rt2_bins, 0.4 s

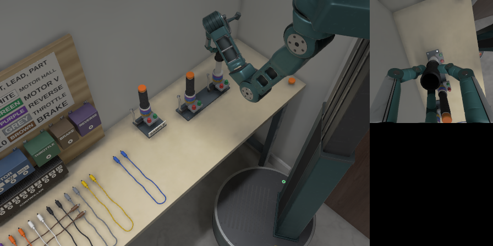R 353 -293 269, -13 -20 -97, -21 96 -17, 29, tips 0 -22 151, 20 12 152, -20 11 152. Base. Camera 210 829 1338, 15 -55 -82, -97 -24 -1

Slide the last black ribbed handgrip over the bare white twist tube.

0 128 128 83 128 128 128 231 128 128 128 128 128 128 128 128 128 128 128 128
